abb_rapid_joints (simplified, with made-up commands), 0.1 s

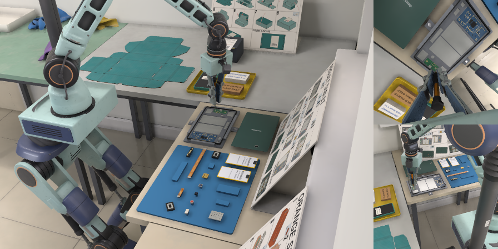R joints -30 33 0 100 6 50 58, 444 267 848, -8 5 -100, -54 -84 0, 11. Torso joints 282. Base. Camera 889 -959 1642, -35 75 -57, 93 37 -8
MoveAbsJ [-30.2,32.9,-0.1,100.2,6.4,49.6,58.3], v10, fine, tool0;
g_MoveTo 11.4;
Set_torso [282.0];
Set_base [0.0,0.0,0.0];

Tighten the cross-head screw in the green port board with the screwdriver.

MoveAbsJ [-27.1,34.4,5.5,97.6,0.2,52.4,36.6], v300, fine, tool0;
g_MoveTo 6.2;
